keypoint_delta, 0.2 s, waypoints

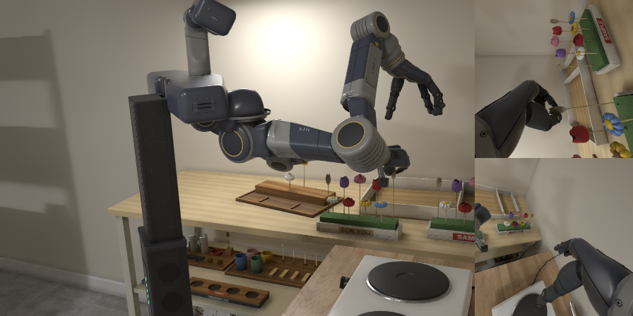R 409 249 1279, 1 100 1, 98 -1 22, 96, tips 15 -12 123, 21 106 124, 4 106 125, -13 107 122, -28 104 102. L 479 522 1674, 5 63 78, -99 15 -5, 4, tips 15 -34 125, 16 -61 125, 6 -45 63, -10 -43 56, -22 -42 51. Base. Camera 743, -2 25 97, 100 7 0

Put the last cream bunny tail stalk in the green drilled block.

R500500500501501500501500500 L498504502504499500496501500t501488496i502511496m500500500r500500500l500500500 B500500500
